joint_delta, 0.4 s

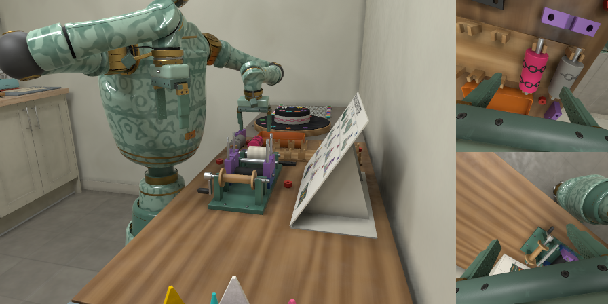R joints 99 76 -76 128 -125 126 -56, 362 -330 260, 0 0 -100, -90 43 0, 110. L joints 65 53 -77 142 123 -139 -116, 287 229 109, -5 20 -98, -97 -26 0, 97. Torso joints 320. Base. Camera 883 -932 424, -50 81 -30, 85 52 -3

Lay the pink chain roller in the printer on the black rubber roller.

R501499500500499501500500 L473503505494470505484500 B500500500
